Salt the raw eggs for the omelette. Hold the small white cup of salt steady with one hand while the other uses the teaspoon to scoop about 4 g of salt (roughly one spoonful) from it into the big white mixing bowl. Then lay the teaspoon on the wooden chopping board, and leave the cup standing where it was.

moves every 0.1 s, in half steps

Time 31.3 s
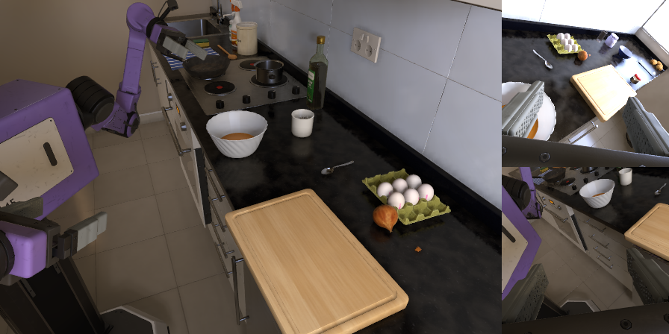C536 R432588344516542589597510478094e344581269 L459582500580535451462466414094e388640509

hold
L511508505501498502500
L531522509505494505500
L559542518507490512500
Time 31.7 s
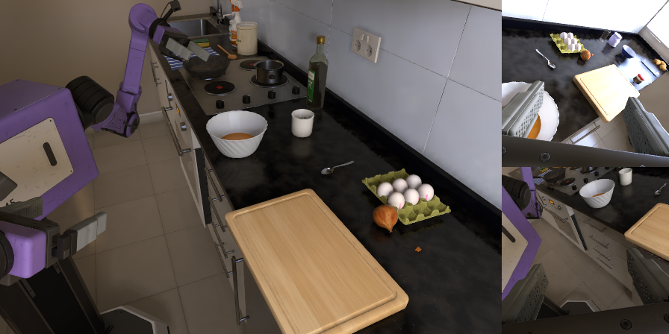C536 R432588344516542589597510478094e344581269 L462584501580537453464467413094e388639510

L582558525510486517500
L597568533514484520500
L603574534516482520500
L603574534516482520500
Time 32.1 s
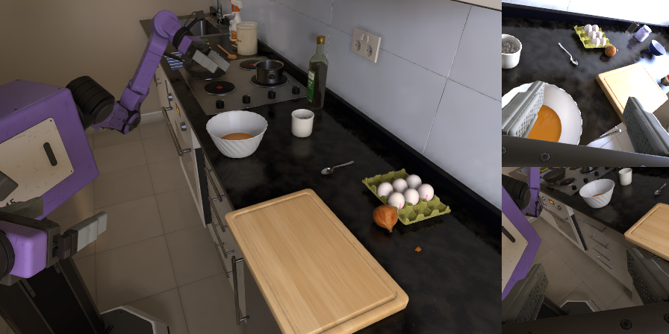C536 R432588344516542589597510478094e344581269 L479596507578550463476470408094e388637512

L603574534514480520500
L603574534514480518500
L603574534516480518500
L602574536516480520500
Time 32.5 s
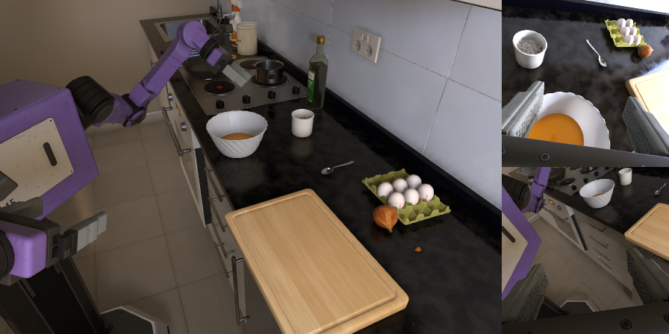C536 R432588344516542589597510478094e344581269 L497609513575562477489476403094e393632515

L602572536516480520500
L602572536516480520500
L601570534516482518500
L601570534516482518500
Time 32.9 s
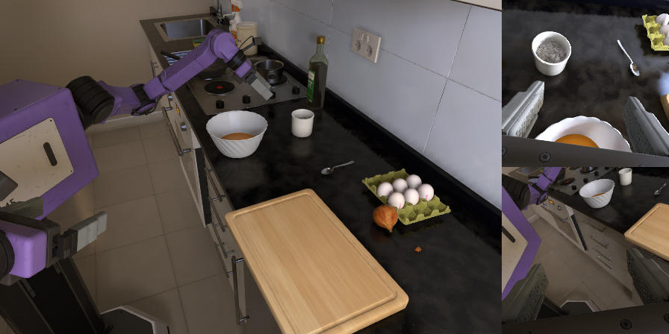C536 R432588344517542589597510478094e344581269 L515622519568572490502485401094e403624519

L601570534514482518500
L601572534514480520500
L601570534514480520500
L591562531514482518500
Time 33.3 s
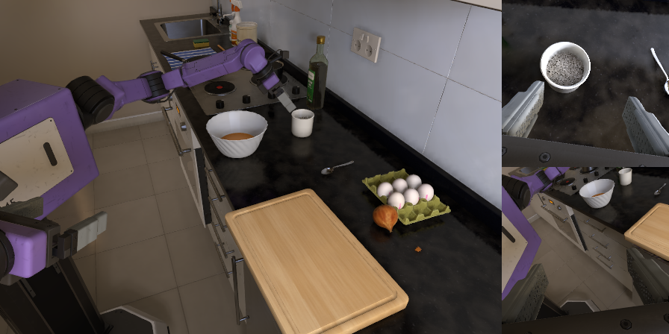C536 R432588344517542589597510478094e344581269 L533635524559581504515494401094e417613520

L576550528513486513500
L549530520510490509500
L524512512
hold
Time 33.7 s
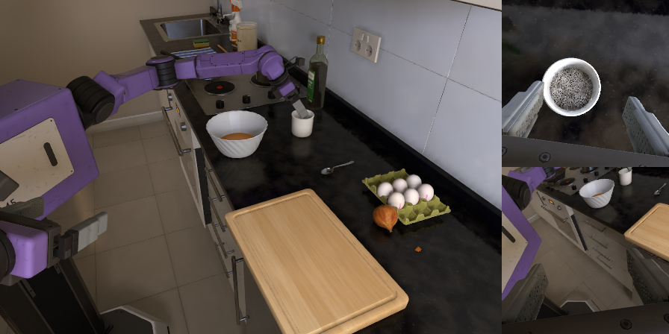C536 R432589344516542589597510478094e344581269 L541640528554584511520500402094e428600518

hold
L500500500
hold
L498510508
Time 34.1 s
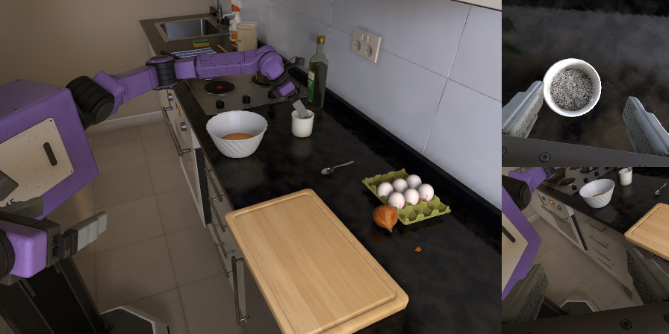C536 R432588344516542589597510478094e344581269 L541640528554583511520500402094e428600518

L491522521
L498540528
L513554526
L529564517
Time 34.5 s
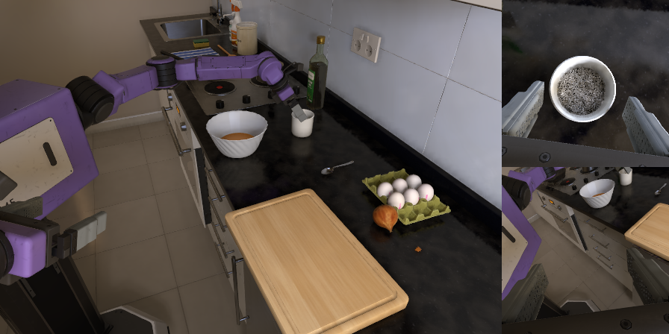C536 R431588344516542589597510478094e344581269 L542647532554584511520500402094e428600518

L536566512
L537556511
L533544510
L523530505
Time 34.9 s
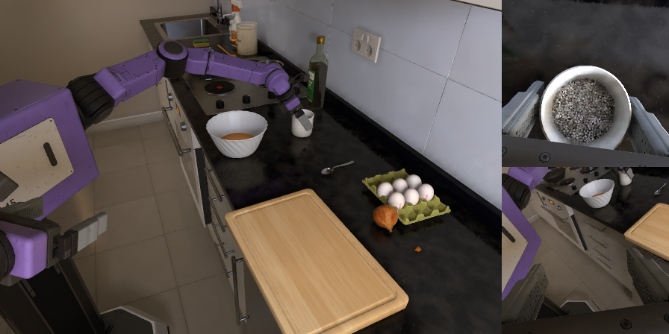C536 R432589344516542589597510478094e344581269 L547657534554584511520500402094e438588512

hold
hold
hold
L500498498500500498460
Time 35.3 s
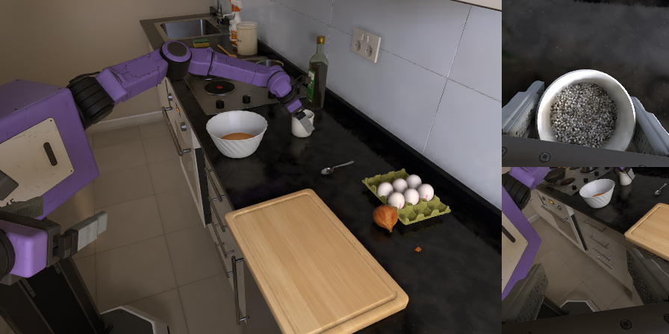C536 R432588344516542589597510478094e344581269 L548658534554583511520500402085e440588510

L500500498500500500460
L500500498500500500460
L500500498500500500490
L500500498500500500490
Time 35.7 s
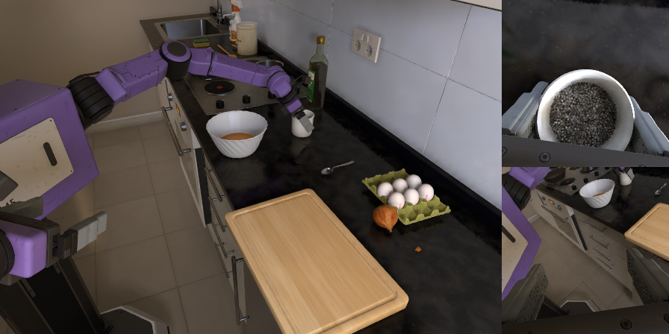C536 R432588344516542589597510478094e344581269 L549658534554583511520500402085e440588510

L500496500500500500490
L500486500
L500472500
L500456498
